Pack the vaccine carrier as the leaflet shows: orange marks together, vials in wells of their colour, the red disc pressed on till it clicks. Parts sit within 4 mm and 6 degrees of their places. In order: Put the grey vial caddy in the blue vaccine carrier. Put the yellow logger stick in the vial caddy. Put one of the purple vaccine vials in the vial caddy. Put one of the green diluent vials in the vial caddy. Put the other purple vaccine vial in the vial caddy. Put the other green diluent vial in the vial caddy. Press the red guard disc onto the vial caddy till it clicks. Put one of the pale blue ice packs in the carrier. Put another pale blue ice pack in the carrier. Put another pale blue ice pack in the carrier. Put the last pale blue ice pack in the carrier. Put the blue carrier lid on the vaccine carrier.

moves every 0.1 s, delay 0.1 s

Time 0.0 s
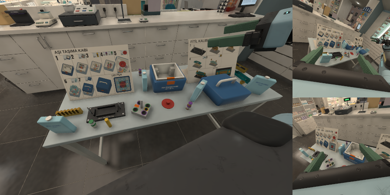C549 R555523332435534567570492571110e644553268 L380529243545517587588476459110e387570145 E477548

hold
E510499
E534498
E563496
E581495
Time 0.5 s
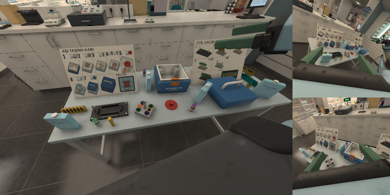C548 R566524325443534575577492563110e648553251 L383529258555517581582476449110e378570159 E484548

E577495
E553497
hold
hold
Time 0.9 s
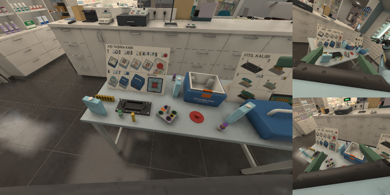C547 R590524305465534587591492540110e648554211 L395530288575517564566476429110e363571195 E499547

hold
hold
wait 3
R500495499e500500503 L500495499e501501504
R500487498501500500500e500496506 L500487499501500500500e501500509
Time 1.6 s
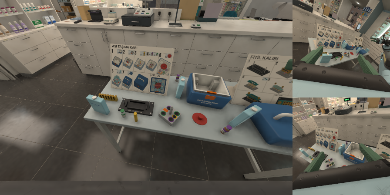C547 R590524304466534588592492539110e648554209 L395530289576517563565476428110e363571196 E500547

R500479499e500489507 L500480499e501494511
R500474499501500500500e500483507 L500474499501500500500e501488511
R500469498e500477505 L501470498e500483510
R500475498e500478502 L501476499e501483506
